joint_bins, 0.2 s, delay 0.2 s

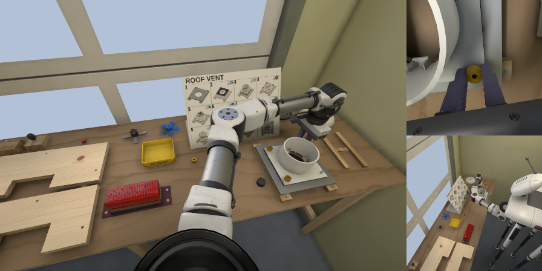R joints 11 86 86 69 -85 -92 -3, 686 -451 63, 0 0 -100, 97 23 0, 21. Torso joints 665. Base. Camera 250 -7 606, 68 -6 -73, -9 -100 0

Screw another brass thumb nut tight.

129 131 132 127 125 131 211 30 128 128 128 128
